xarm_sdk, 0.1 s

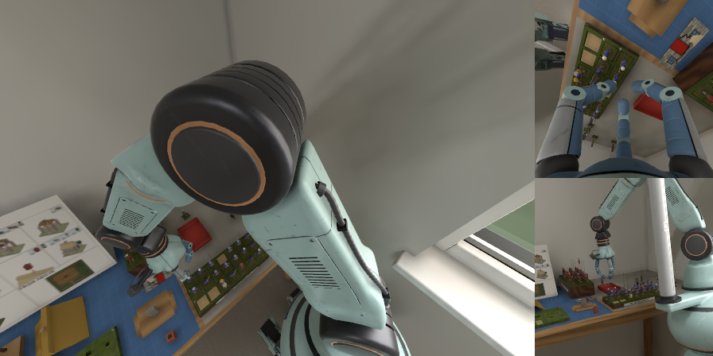R 338 230 129, -4 -7 -100, 100 -2 -4, 26, tips 0 -21 146, 18 11 146, -18 10 146. Base. Head -41 46. Camera 34 158 698, 53 -46 -72, -65 -76 0
arm.set_servo_cartesian([338.0, 229.6, 128.7, -177.7, 4.3, 88.8])
arm.set_gripper_position(154)
arm.move_thumb(0.0, -21.1, 146.2)
arm.move_index(17.6, 10.5, 145.9)
arm.move_middle(-18.4, 10.2, 146.3)
base.move(0.0, 0.0, 0.0)
head.move(-40.8, 45.9)

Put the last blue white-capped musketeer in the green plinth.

arm.set_servo_cartesian([396.8, 212.0, 127.7, -179.0, 3.9, 72.7])
arm.set_gripper_position(157)
arm.move_thumb(0.0, -21.0, 146.2)
arm.move_index(17.7, 10.7, 145.9)
arm.move_middle(-18.8, 10.8, 146.3)
base.move(-0.1, 0.1, 0.0)
